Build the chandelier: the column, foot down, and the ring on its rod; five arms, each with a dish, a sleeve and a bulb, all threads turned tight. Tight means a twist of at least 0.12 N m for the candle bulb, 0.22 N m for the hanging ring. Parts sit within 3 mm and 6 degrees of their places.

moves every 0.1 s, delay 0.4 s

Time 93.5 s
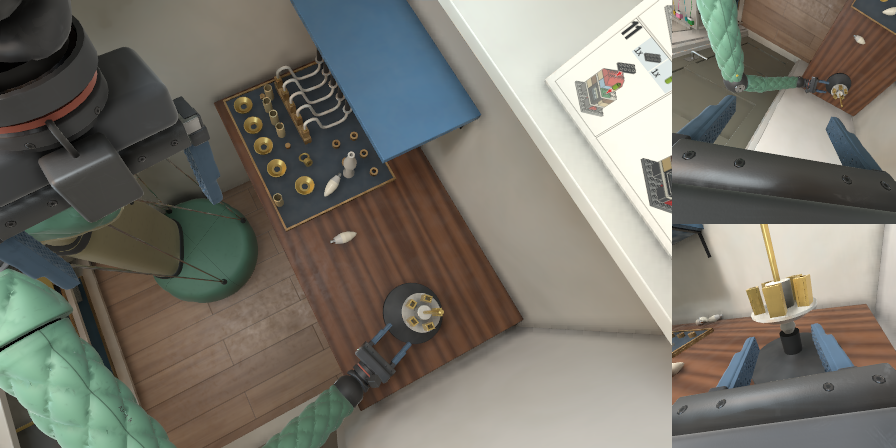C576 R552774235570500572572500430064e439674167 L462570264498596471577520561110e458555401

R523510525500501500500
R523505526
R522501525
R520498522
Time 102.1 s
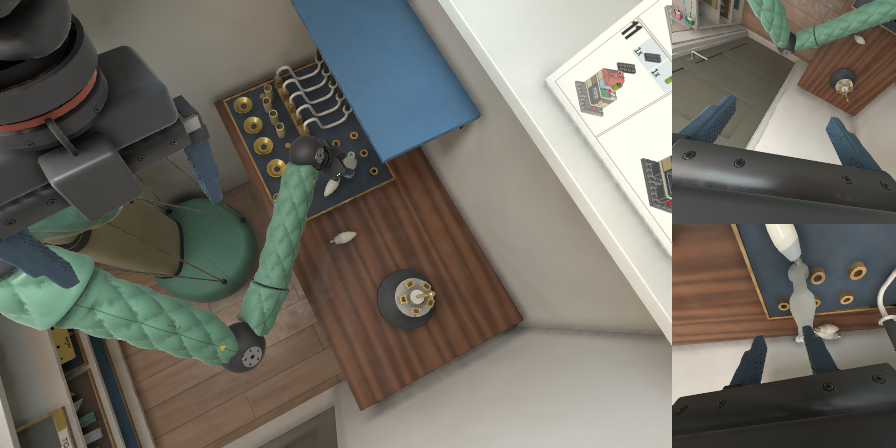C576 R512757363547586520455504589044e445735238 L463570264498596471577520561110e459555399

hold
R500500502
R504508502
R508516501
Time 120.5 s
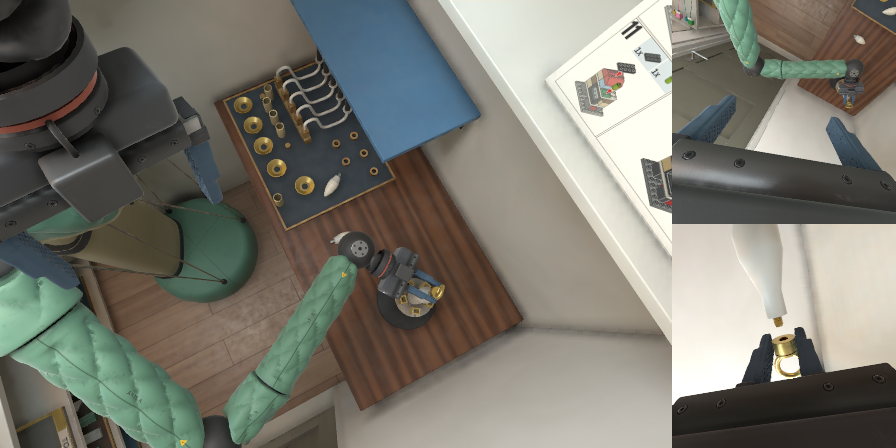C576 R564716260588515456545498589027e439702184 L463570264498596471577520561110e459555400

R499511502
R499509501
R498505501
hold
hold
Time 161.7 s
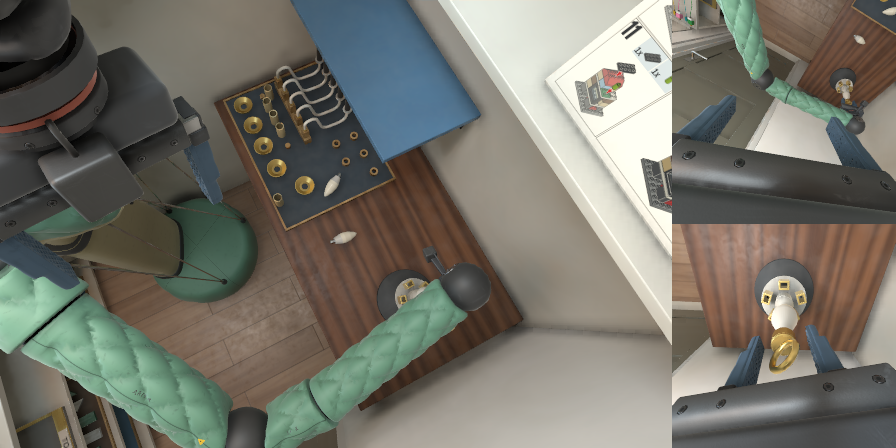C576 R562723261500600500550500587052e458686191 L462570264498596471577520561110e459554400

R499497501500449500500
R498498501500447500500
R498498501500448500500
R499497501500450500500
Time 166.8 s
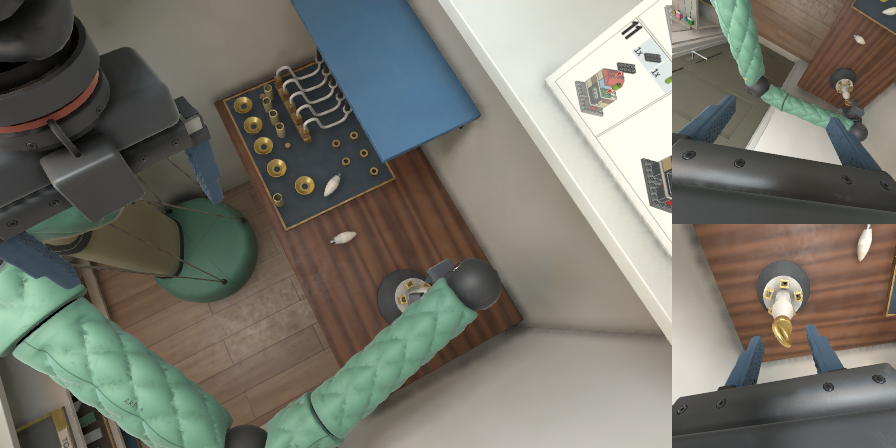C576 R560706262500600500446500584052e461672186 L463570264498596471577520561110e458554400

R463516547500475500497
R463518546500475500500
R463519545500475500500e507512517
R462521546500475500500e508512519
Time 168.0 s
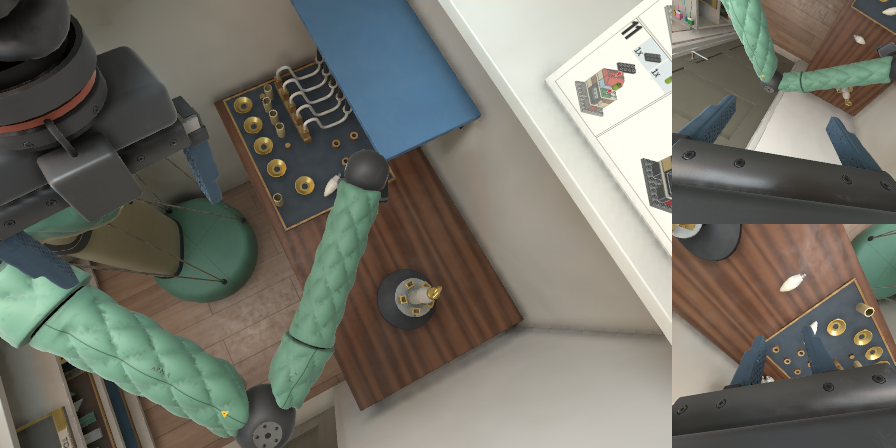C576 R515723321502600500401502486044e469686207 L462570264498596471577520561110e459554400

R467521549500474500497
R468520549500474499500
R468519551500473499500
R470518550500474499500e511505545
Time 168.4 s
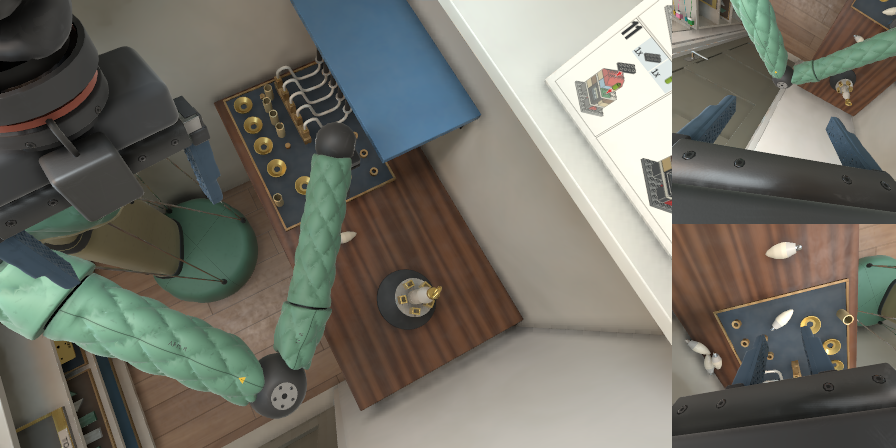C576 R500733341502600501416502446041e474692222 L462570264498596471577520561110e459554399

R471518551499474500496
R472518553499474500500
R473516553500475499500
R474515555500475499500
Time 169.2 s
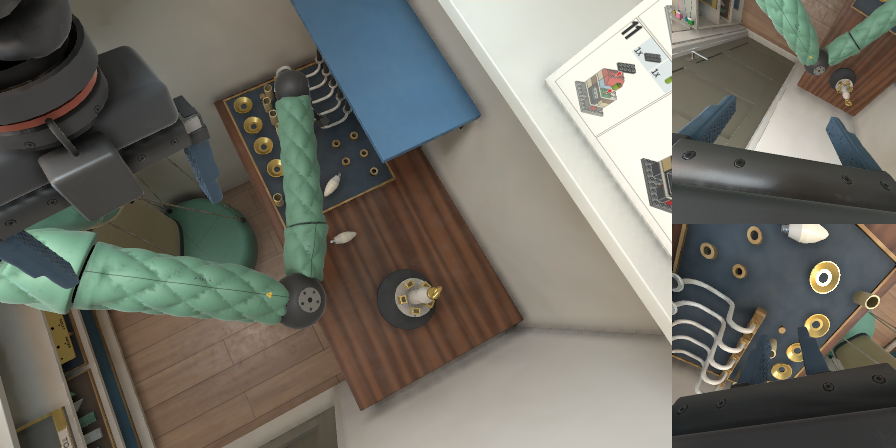C576 R474752389503600501485501401034e481698264 L462570264498596471577520561110e459554399

R493508561500478499500
R499510558500480499500
R502513552500484499500
R502516538500490499500
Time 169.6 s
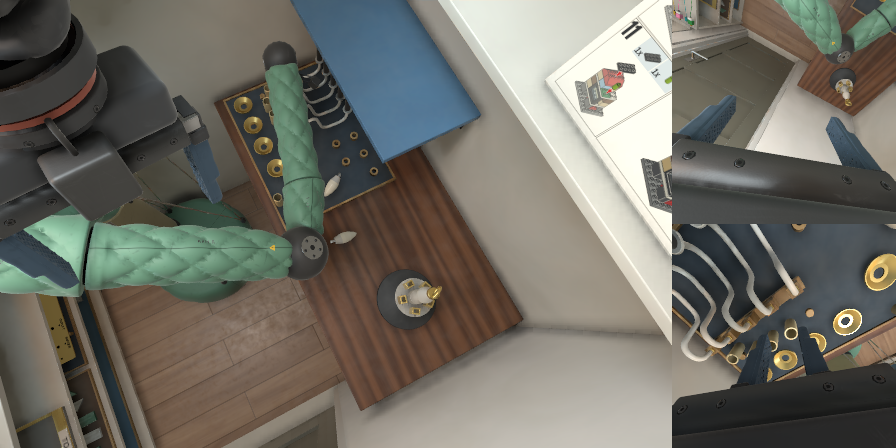C576 R468757412503600501517501401034e481696291 L462570264498596471577520561110e459554399

R501515522501496500500
R500509507
hold
R500498498
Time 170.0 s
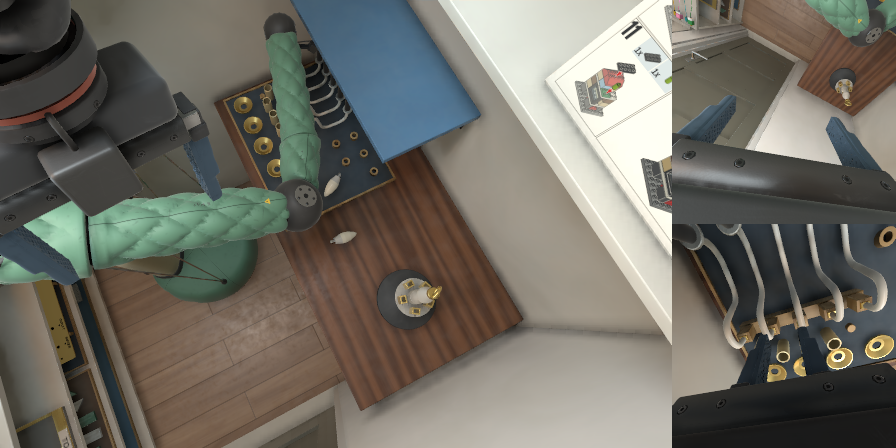C576 R468763437503600501544499410034e476694313 L462570265498596471577520561110e459554399

hold
hold
hold
R499499499
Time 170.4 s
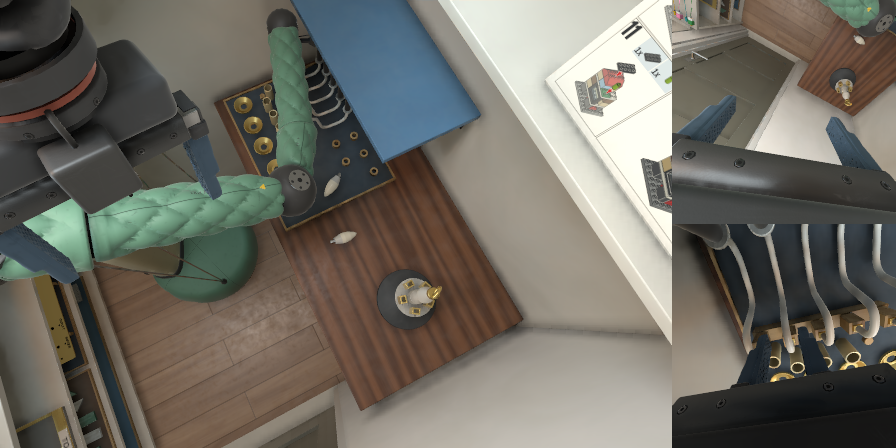C576 R468766440503600501545500411034e475695315 L462570264498596471577520561110e459554398

R499499498
hold
hold
hold
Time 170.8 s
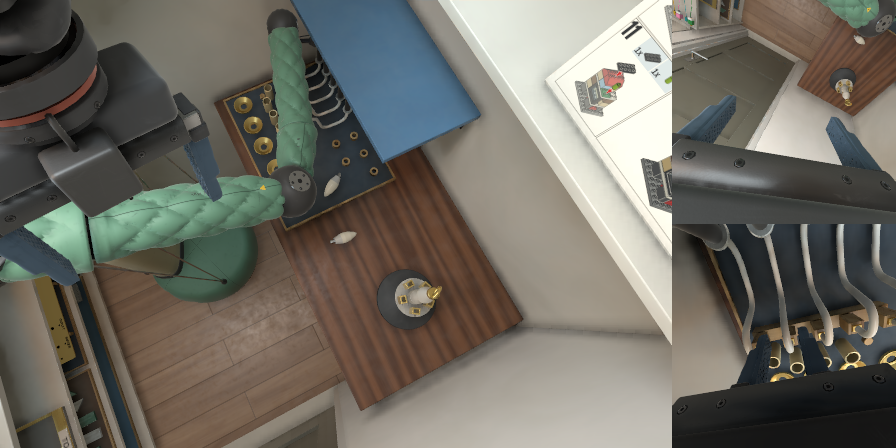C576 R468766440503600502545500411034e475695315 L462570265498596471577520561110e459554399

hold
R499509499
R499519499
R500523499
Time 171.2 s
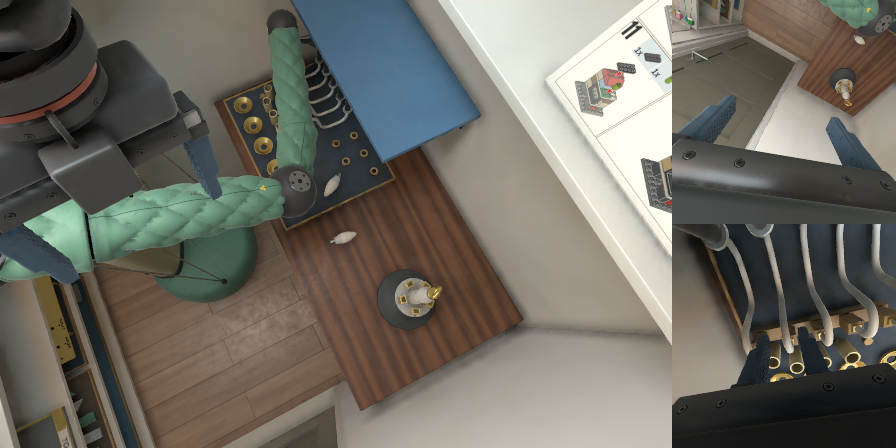C576 R468767440503600502545500411034e475695315 L462570265498596471577520561110e459554399

R500521499
R499511499
R499502499
hold
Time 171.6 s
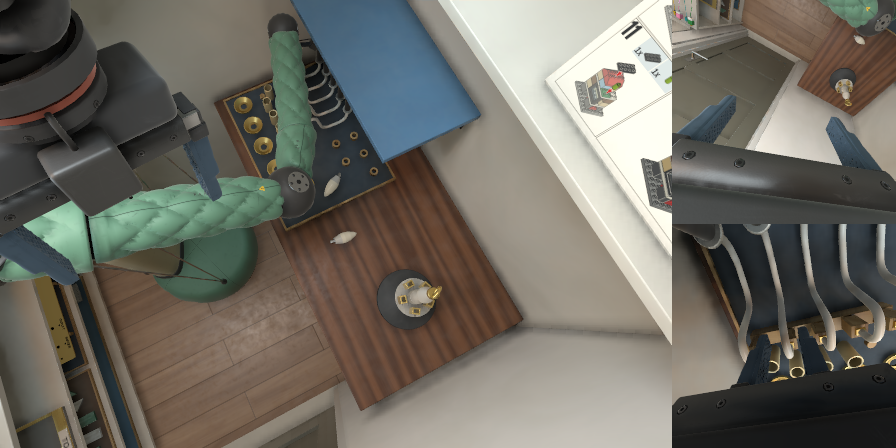C576 R468772440503600501545500411034e473698315 L462570265498596471577520561110e459554399

R499498499500500500466
hold
hold
hold
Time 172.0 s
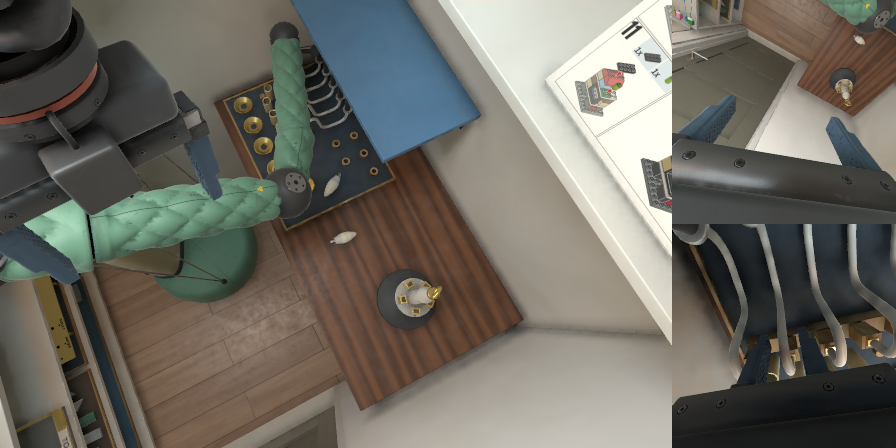C576 R469777440503600502545500411034e472700316 L462570265498596471577520561110e459554399

hold
hold
hold
hold
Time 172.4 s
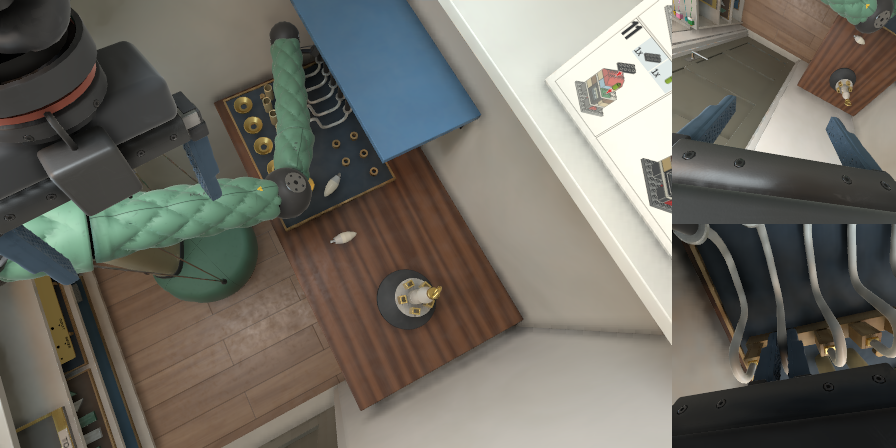C576 R468777440503600501545500411009e472700316 L462570265498596471577520561110e459554399

hold
hold
R499498498
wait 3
R499488499
R499476499
R498469498
R495467498500502500500
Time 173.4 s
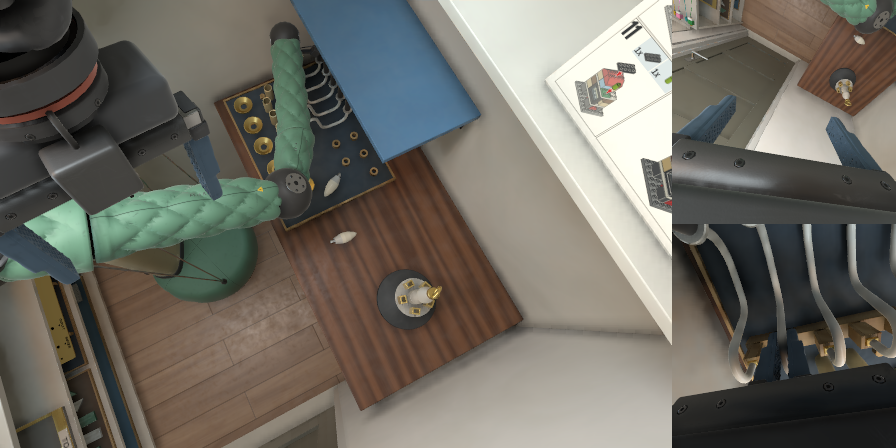C576 R469777440503600502545500411010e472700315 L462570265498596471577520561110e459554399

R485464495500508500500
R475461491501514500500
R471459480501518500500e507497484
R472459469500521501500
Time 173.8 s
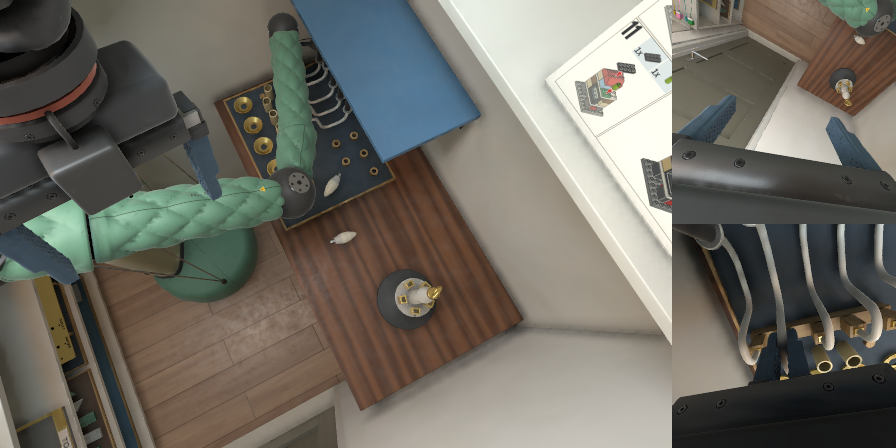C576 R468765440503600502544500410010e475695314 L462570265498596471577520561110e459554399

R476461458500525501500
R482468450500526501500
R490473446500527501500
R496478443500528501500e506508449
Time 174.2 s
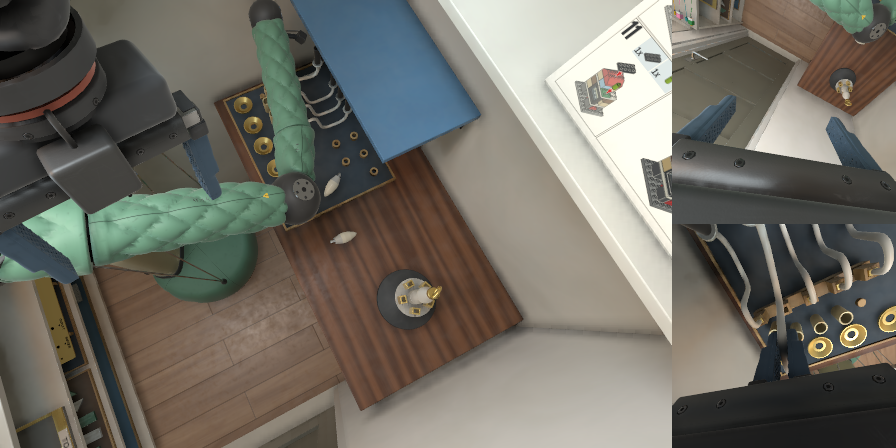C576 R456748432503600502519501402009e478694307 L462570265498596471577520561110e459554399

R502483441500529502500e512492444
R507486439500530502500e510491440
R512489441499530501500e505493439
R516493442499530501500e505486437
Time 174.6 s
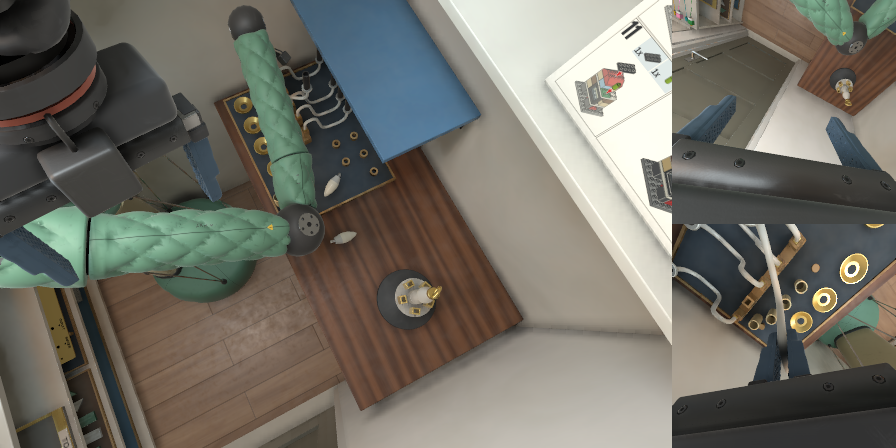C576 R451735405503600502472503404009e480698288 L462570264498596471577520561110e459554399

R522495442499531501500e501488433
R525497443500532501500e492499434
R527499445500532501500e486504436
R529500448499531501500
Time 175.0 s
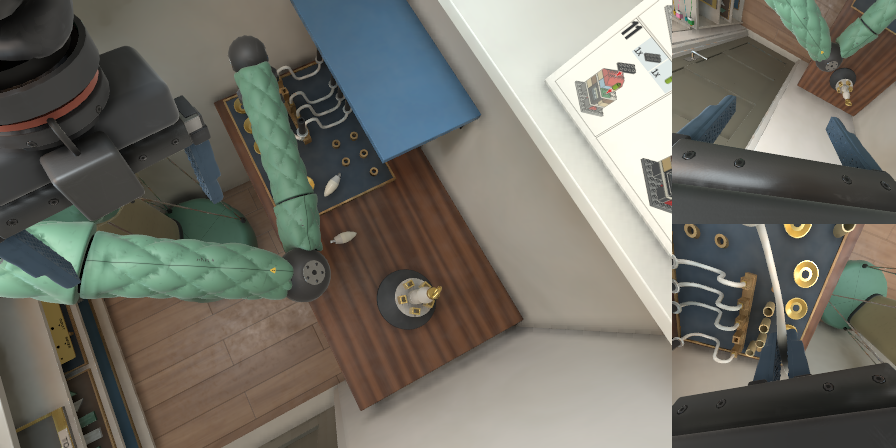C576 R456731383502600501437502423009e484693262 L463570264498596471577520561110e459554399

R531501450499531501500
R533502450499531501500
R534502451499530501500
R535502452499531501500
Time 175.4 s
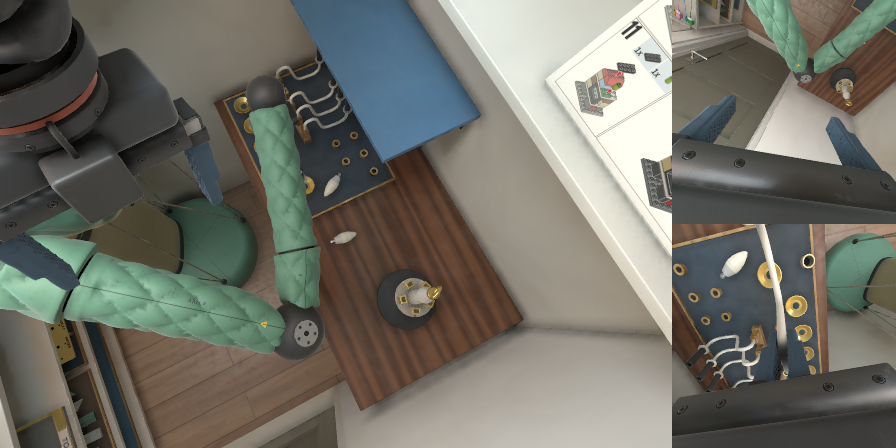C576 R468731358500600501408501461009e478693235 L463570263498596471577520561110e458554399

R537502453498531500500
R537503453498529500500
R538503454499528500500
R538502454499529500500e483491469
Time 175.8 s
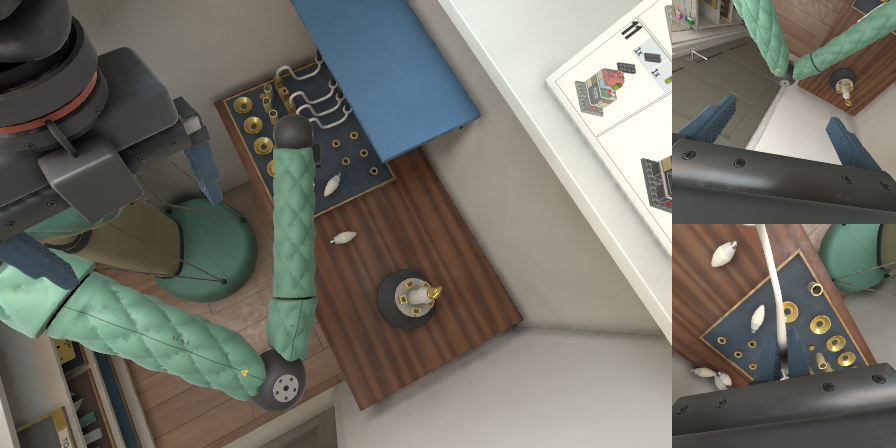C576 R486732333498600501401498514009e469692212 L462570264498596471577520561110e459555399

R537502455498527501500e486491475
R539502455498527501500e487492478
R539502455499526500500
R538501455499525500500
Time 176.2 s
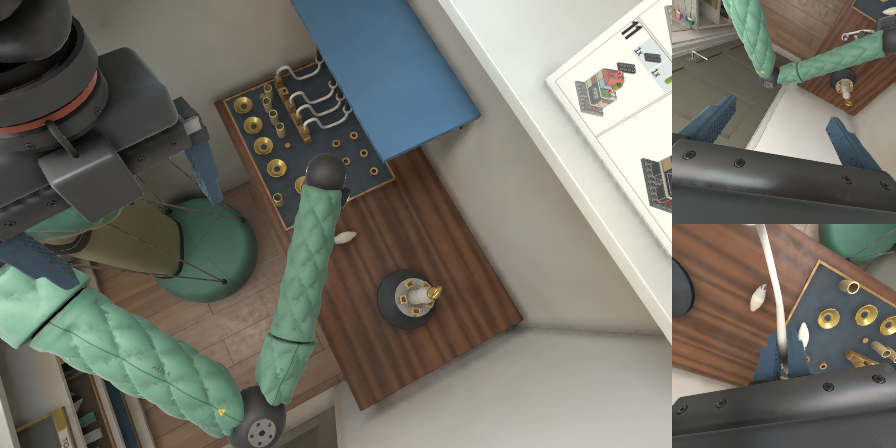C576 R501734315498600500414498551009e461690197 L462570264498596471577520561110e459555400

R537502455498524500500
R538501454498523500500
R537501454499522500500
R534501454499520500500
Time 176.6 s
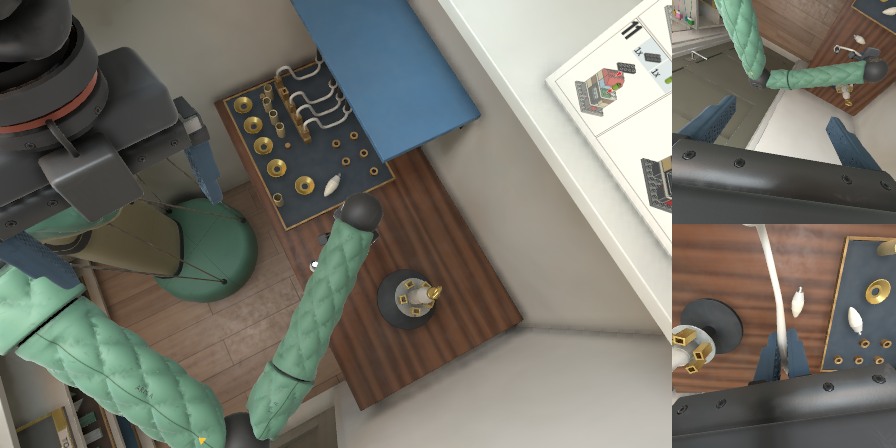C576 R518736294496600500441498580009e454686187 L463570264498596471577520561110e459554400

R531503454498515500500e498493494
R527504457498510500500
R517506467
R507508479
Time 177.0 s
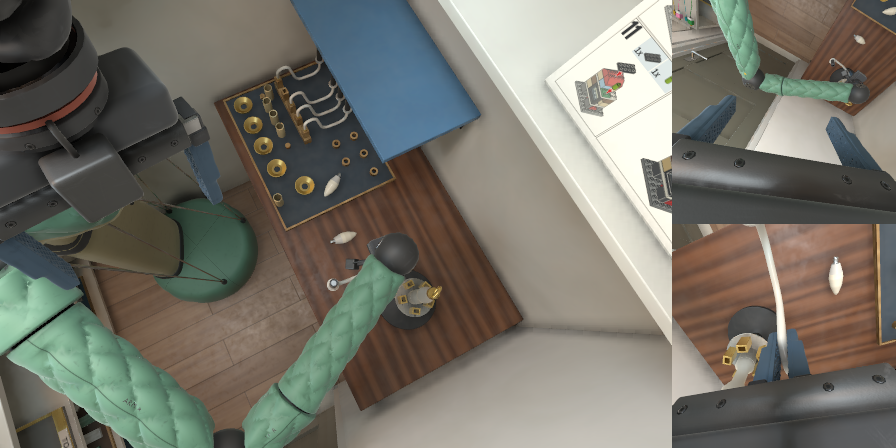C576 R537737270495600500474499596009e450684181 L463570264498596471577520561110e459554400

R501505490
R499500498500500500500
hold
hold
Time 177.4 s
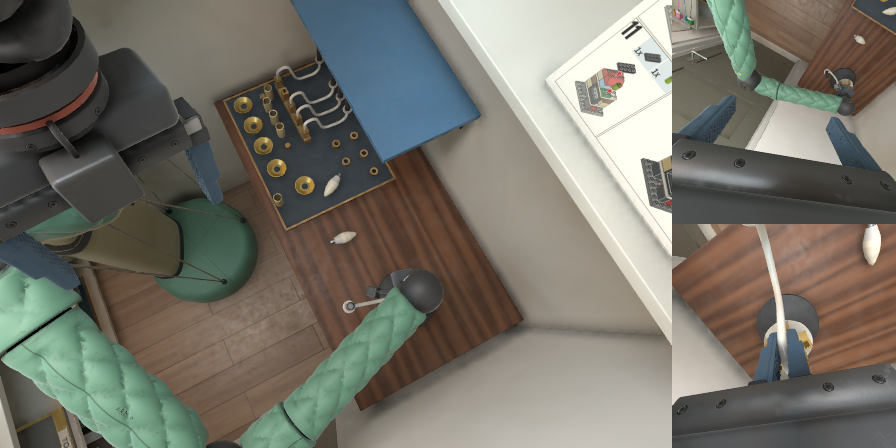C576 R544741257495600499480500598009e448681178 L463570264498596471577520561110e459554400

hold
hold
hold
R498497503
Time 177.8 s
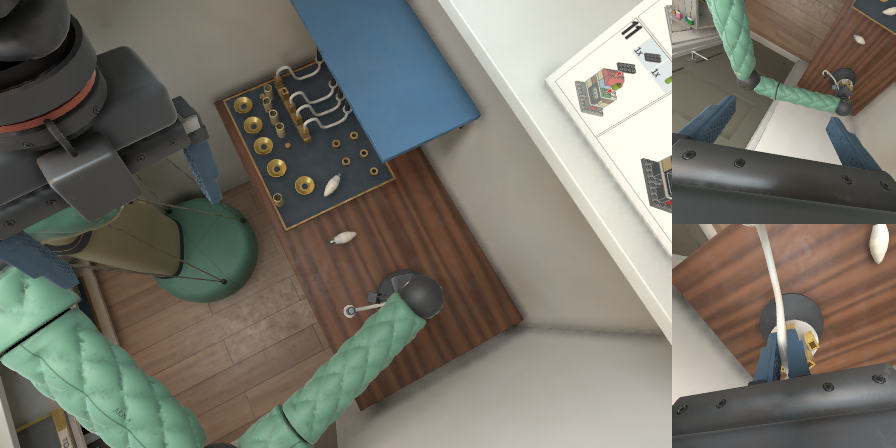C576 R544741257495600499480500598009e448681178 L462570264498596471577520561110e459554400

hold
R499498502
hold
hold
R498506501
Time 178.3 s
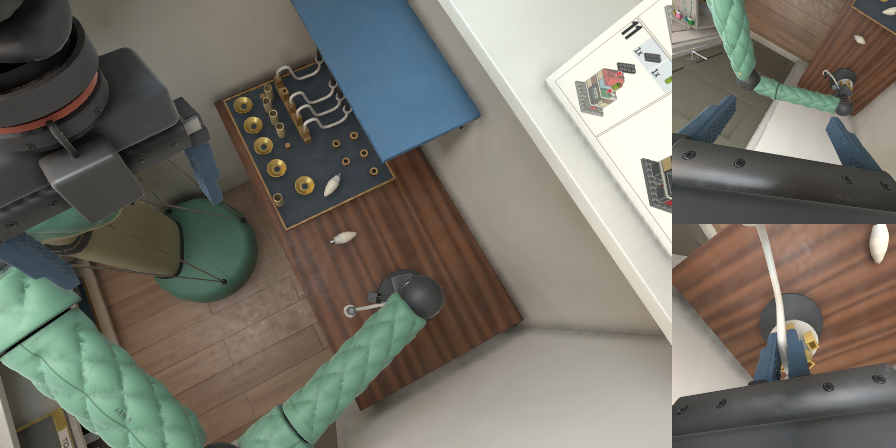C576 R544741257495600499480500598009e448682178 L462570264498596471577520561110e459554400

R498514501
R498514501
R498510500
R498505501
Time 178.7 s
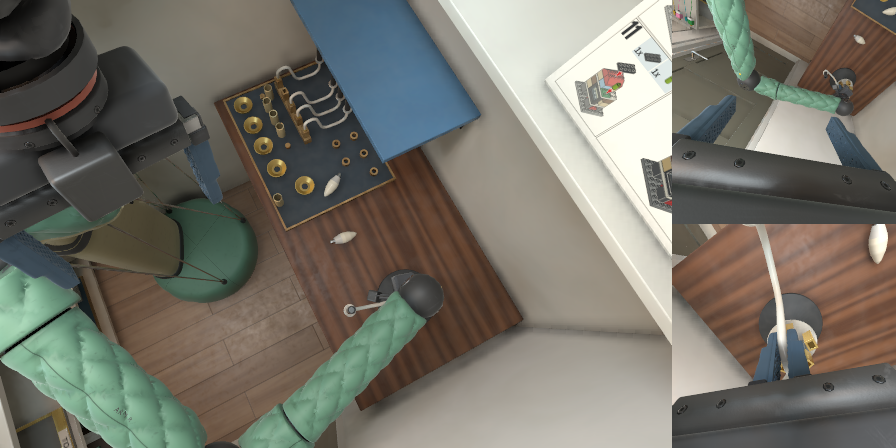C576 R544744257495600499480500598009e448682178 L462570264498596471577520561110e459554400

hold
R499498501
hold
R499500501
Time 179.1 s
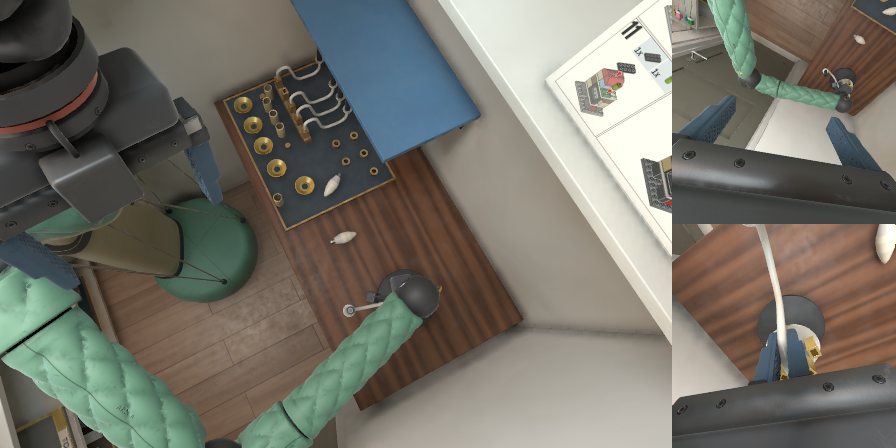C576 R544748257495600499480500598010e447684179 L463570264498596471577520561110e459554400

R498509501
R498518501
R499520501
R499516501
R499508501
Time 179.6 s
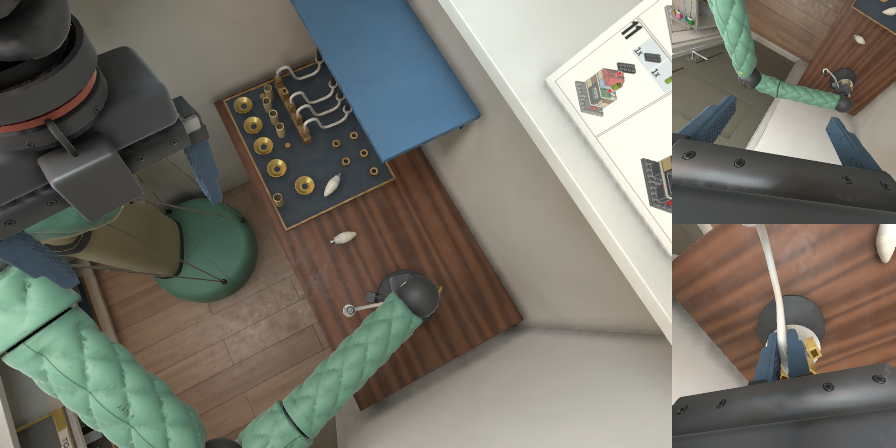C576 R544750257495600499480500598010e447685179 L462570264498596471577520561110e459554400

hold
hold
hold
R499501501500500500522
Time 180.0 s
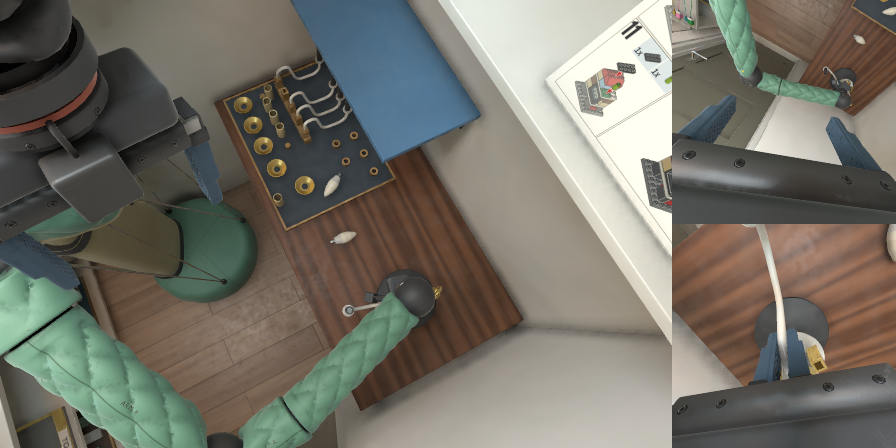C576 R544757257495600499480500598010e447688180 L463570264498596471577520561110e459554400

hold
hold
hold
hold
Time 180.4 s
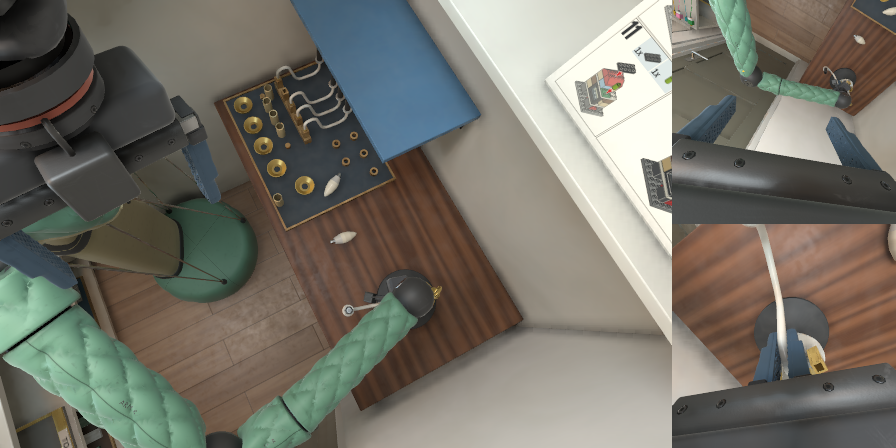C576 R544757257496600499480500598009e447688181 L462570264498596471577520561110e459555400

hold
R497495500
R494488499
R490480500e501492496
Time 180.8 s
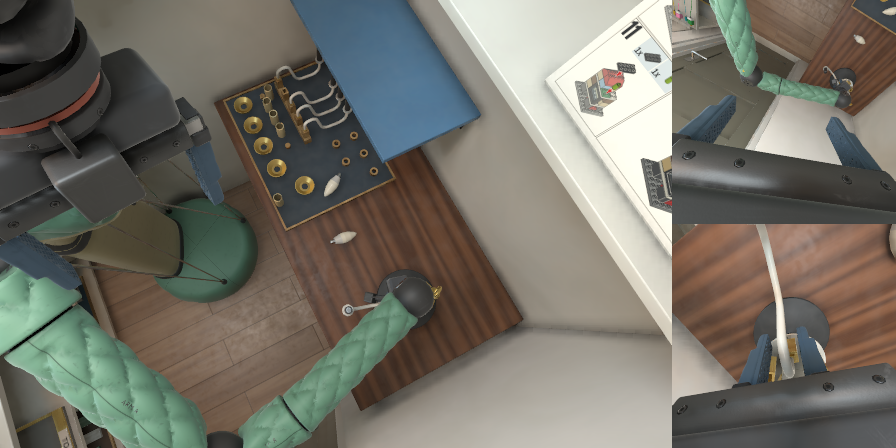C576 R544758257495600499480500598032e447688181 L463570264498596471577520561110e459555400

R484477505
R478479513
R472486526
R469492539
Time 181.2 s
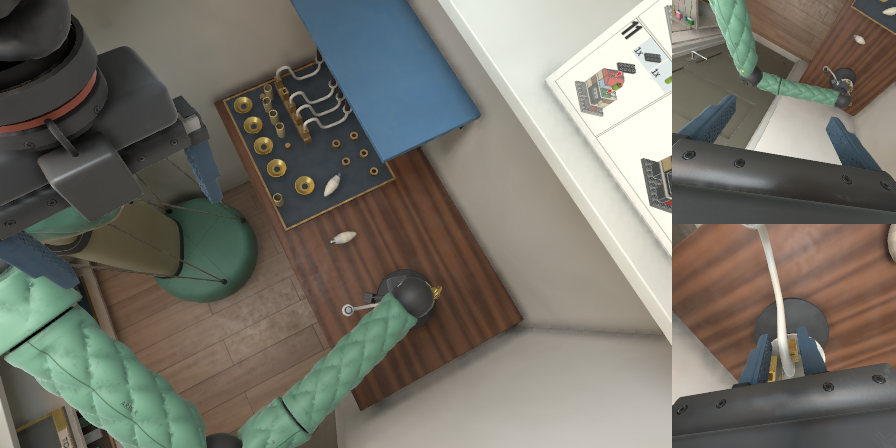C576 R542755257496600499480500598032e446686178 L462570264498596471577520561110e459554400

R467497548500498500500
R467500550500495500500
R468501552501489500500e513513520
R469502551501482499500e514511521
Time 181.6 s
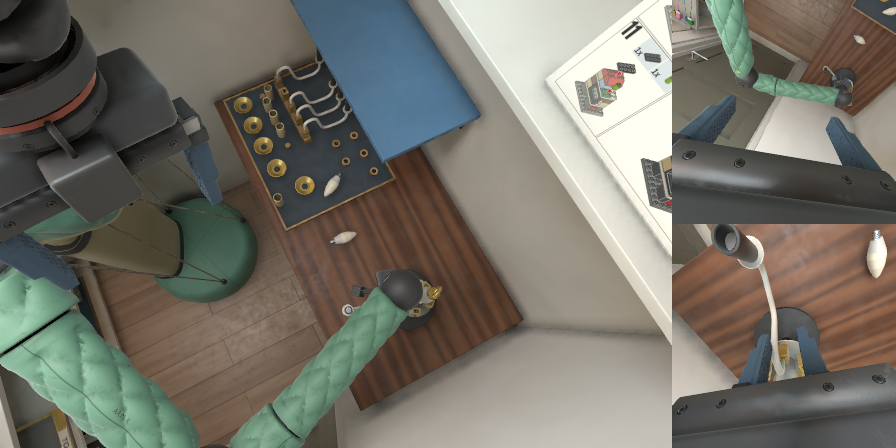C576 R532748265496600499480500598032e445686178 L462570264498596471577520561110e459555400

R470502550501477499500e515511524
R469503551501473500500
R470502552501471500500
R470502552501469499500
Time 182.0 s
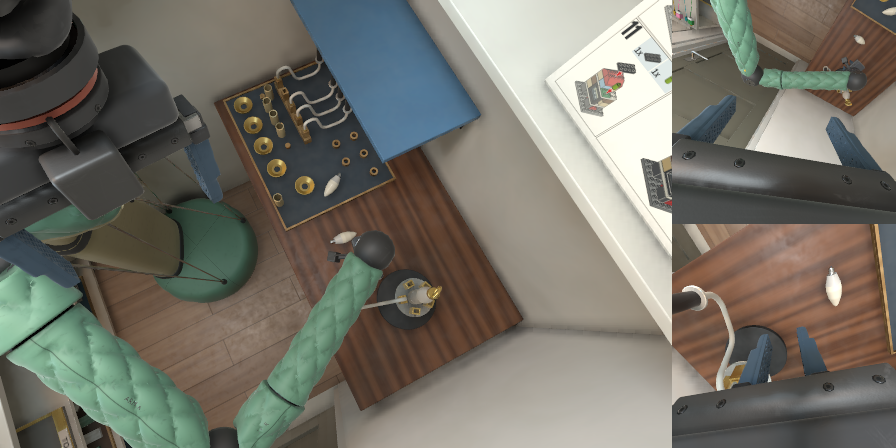C576 R517749290497600499464500593032e449691185 L463570264498596471577520561110e459555400

R471502553502467499500
R471502554501465499500
R472502554501464499500e523504538
R473502554501464499500e524501540
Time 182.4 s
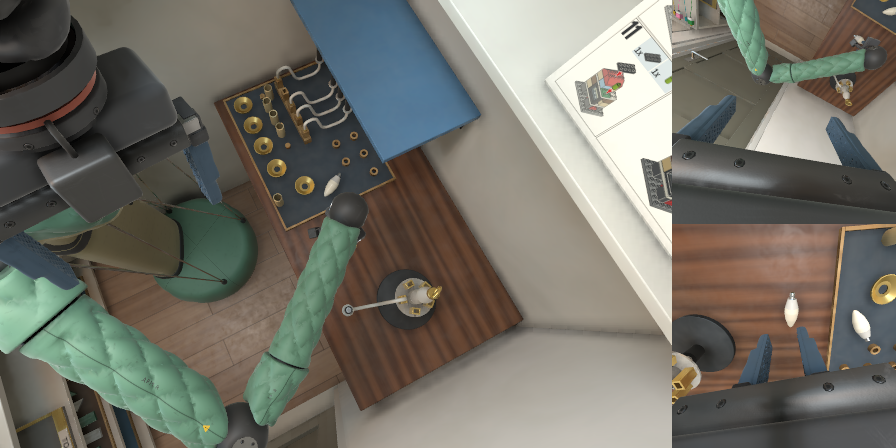C576 R506750309498600499432499573032e456696197 L462570264498596471577520561110e459554400

R475500553500464499500
R475500555500463499500
R476500556500462499500
R476499556500462499500
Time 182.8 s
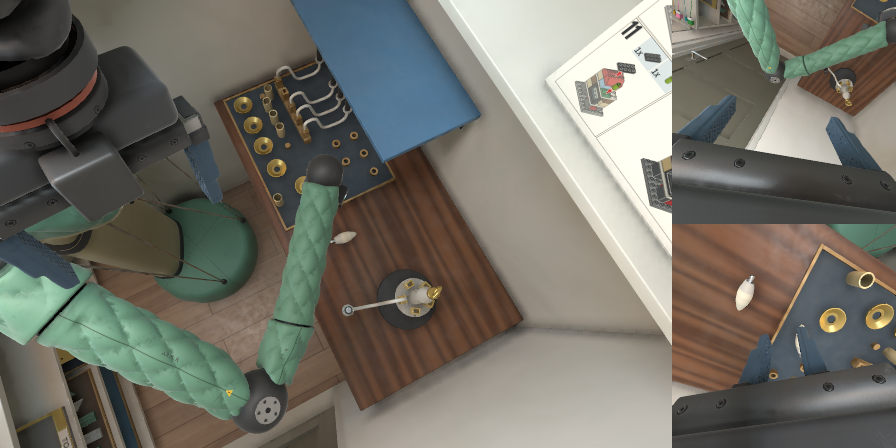C576 R494752333500600500404500527032e466698213 L462570264498596471577520561110e459555400

R477498556500463499500
R479499556500463499500
R480499555500465499500
R480499556500465499500
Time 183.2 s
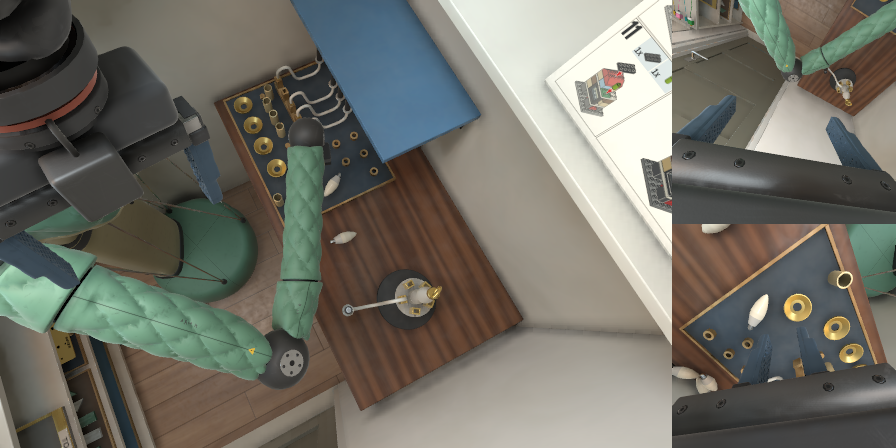C576 R484753357501600500404501471032e476698235 L462570264498596471577520561110e459554399

R480500558500465499500
R482500558500467499500
R483501558500468499500e505487559
R483502558500468499500
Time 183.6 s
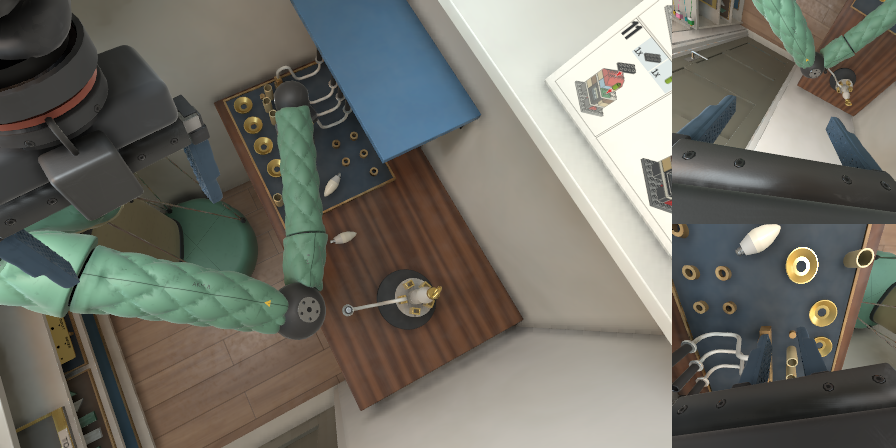C576 R475753381502600501434502425032e483695260 L463570264498596471577520561110e459554399

R485503556500470499500
R485504557499471499500
R487506557499473499500
R489509556500475499500
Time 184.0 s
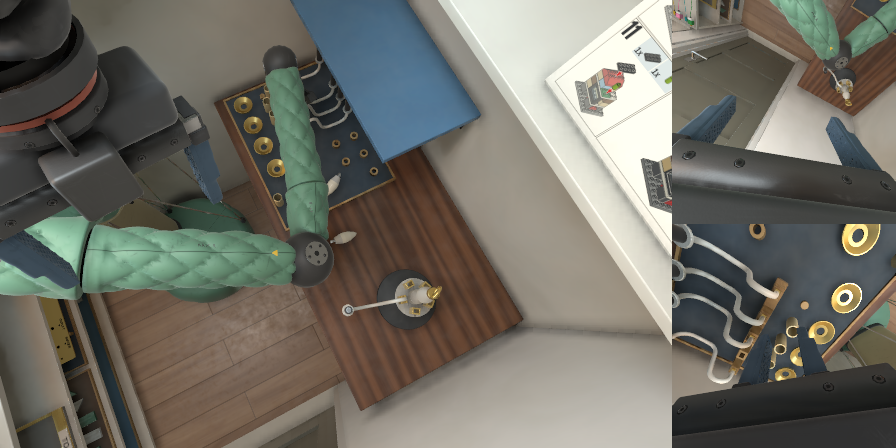C576 R468754407503600501480502402032e485689286 L462570264498596471577520561110e458554399

R492515553500477500500
R496518547500482500500
R500518534501489499500
R502515519501495499500
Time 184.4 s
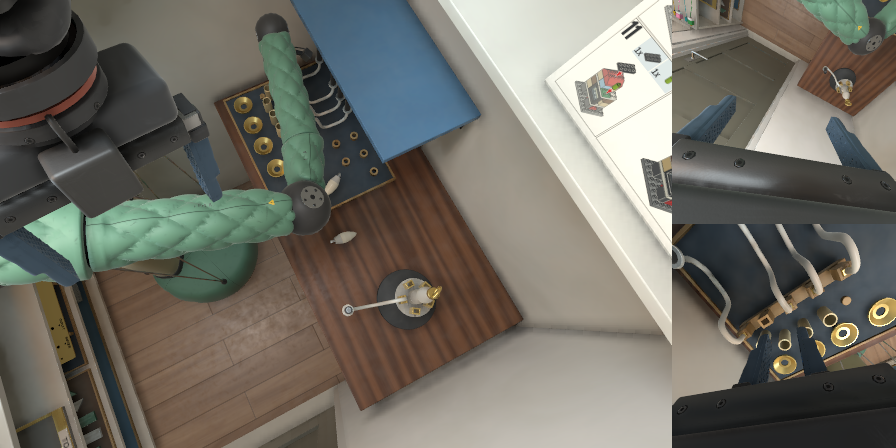C576 R463757432503600501523500403032e480686313 L462570264498596471577520561110e458554399

R503508507
R501501501
hold
hold
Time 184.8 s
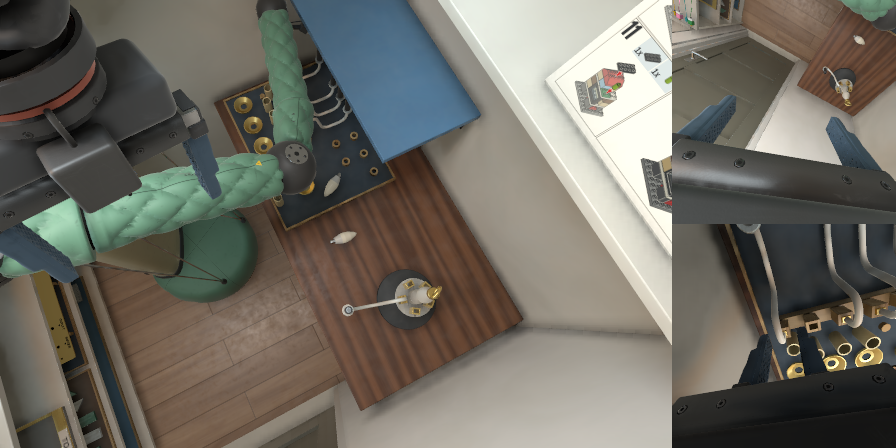C576 R461765451503600501545499411032e473687328 L462570265498596471577520561110e459554398

hold
hold
R499499498
R499499497
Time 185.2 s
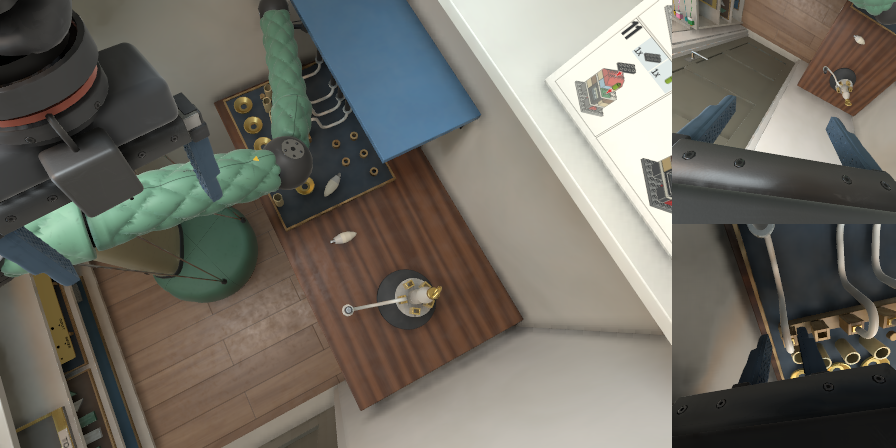C576 R462766452504600501545500411032e473687329 L462570264498596471577520561110e459554398

hold
hold
hold
hold
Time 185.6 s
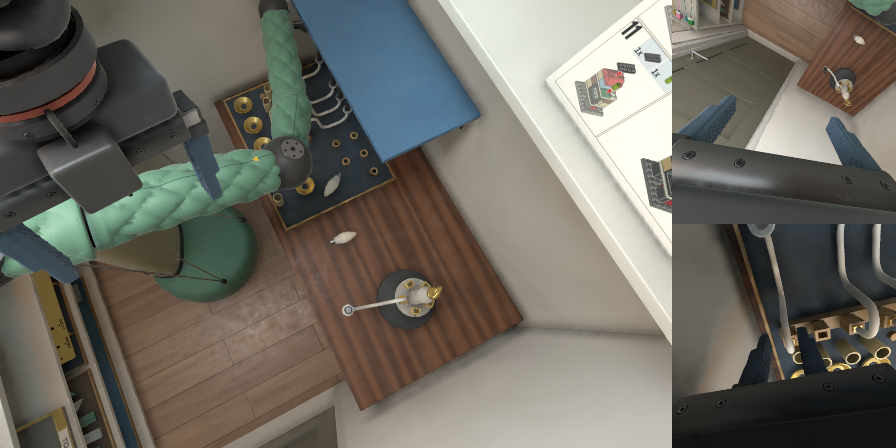C576 R462767452504600501545500411032e473688329 L462570265498596471577520561110e458554399

R499509499
R499519499
R500523499
R500520499
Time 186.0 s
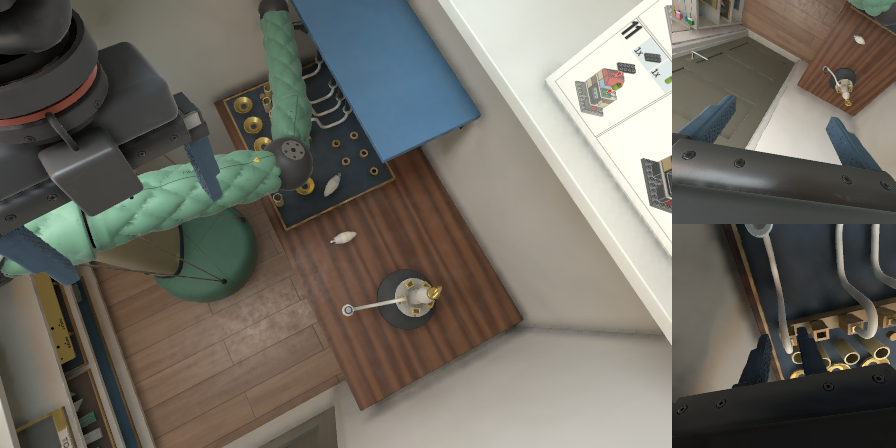C576 R462767452504600501545500411032e473688328 L462570264498596471577520561110e459554399

R500511498
R499503498
hold
R499498499500500500468
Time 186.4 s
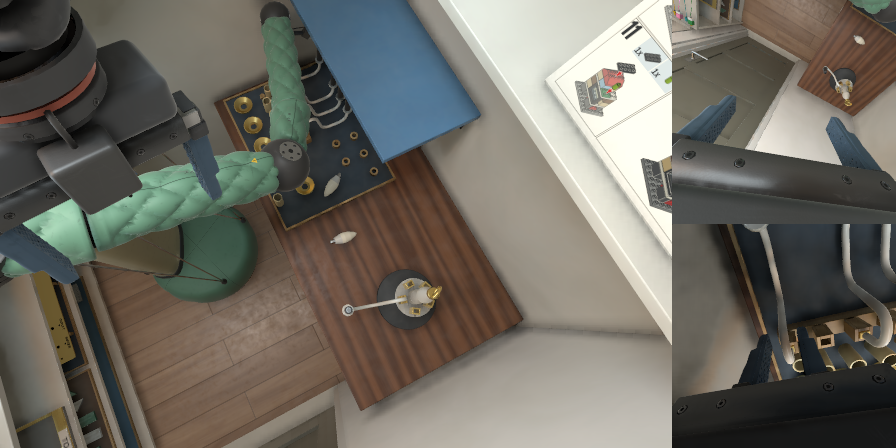C576 R462776452503600501545500411032e470692329 L462570265498596471577520561110e459554399

hold
hold
hold
hold
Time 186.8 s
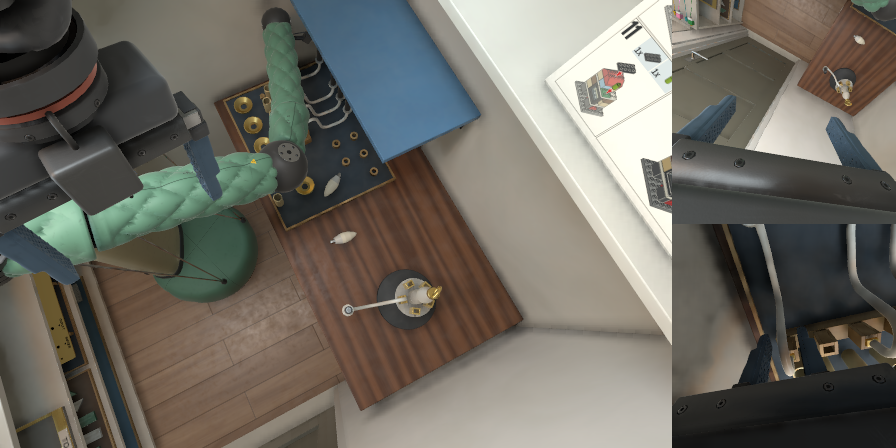C576 R462777452503600501545500411032e470693329 L462570264498596471577520561110e459554398

hold
hold
hold
R499488499e503493500
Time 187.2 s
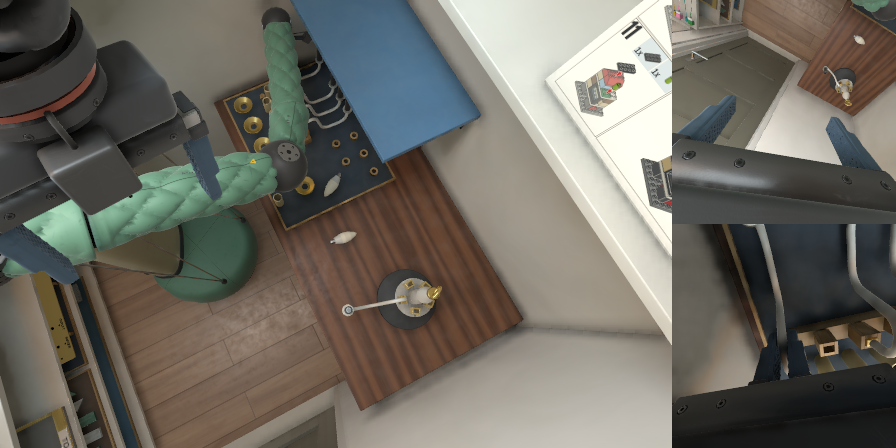C576 R462777452503600501545499411009e469693329 L462570265498596471577520561110e459554399

R499477499
R498469498
R497468496
R492470486
R486472475
R484470463
